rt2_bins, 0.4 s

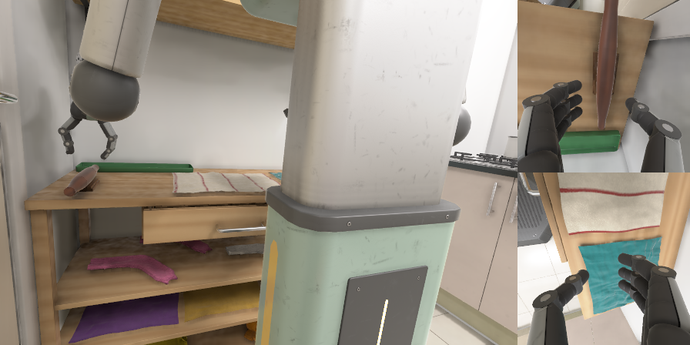R 408 -213 941, 29 0 -96, 96 -1 29, 43, tips 0 -31 145, 23 30 146, 0 30 146, -23 30 146. L 471 427 901, 2 9 -100, -2 100 9, 65, tips 0 43 145, 23 -40 146, 0 -40 146, -23 -40 146. Base. Camera -362 238 1014, 92 -36 -19, -35 -93 8

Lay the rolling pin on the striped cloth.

0 127 128 128 128 128 128 166 128 128 128 128 128 128 128 128 128 128 128 128 131 131 125 129 132 127 123 128 128 128 128 128 128 128 128 128 128 128 128 128 128 128
